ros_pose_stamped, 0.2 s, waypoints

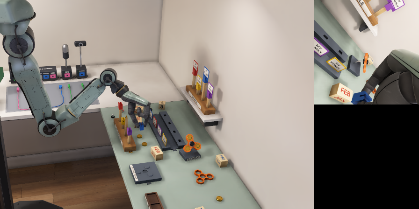R 579 -15 937, 11 -38 -92, 99 0 12, 3, tips 20 40 148, 22 70 150, 8 53 76, -13 52 67. Base. Camera 388 -1562 1945, 14 85 -50, 99 -13 6
pose: {position: {x: 0.5791, y: -0.0151, z: 0.9368}, orientation: {x: 0.702, y: 0.684, z: -0.096, w: 0.176}}
gripper: {position: 0.0033}
thumb: {thumb_x: 0.0198, thumb_y: 0.0395, thumb_z: 0.1479}
index: {index_x: 0.0218, index_y: 0.0703, index_z: 0.1497}
middle: {middle_x: 0.0084, middle_y: 0.0535, middle_z: 0.0759}
ring: {ring_x: -0.0134, ring_y: 0.0520, ring_z: 0.0672}
base: {forward: 0.0000, left: 0.0000, turn_left: 0.000}

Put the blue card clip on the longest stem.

pose: {position: {x: 0.5325, y: 0.0622, z: 0.9573}, orientation: {x: 0.701, y: 0.685, z: -0.097, w: 0.172}}
gripper: {position: 0.0000}
thumb: {thumb_x: 0.0222, thumb_y: 0.0606, thumb_z: 0.1406}
index: {index_x: 0.0254, index_y: 0.0500, index_z: 0.1417}
middle: {middle_x: 0.0084, middle_y: 0.0535, middle_z: 0.0757}
ring: {ring_x: -0.0134, ring_y: 0.0512, ring_z: 0.0675}
base: {forward: -0.0002, left: 0.0000, turn_left: 0.000}
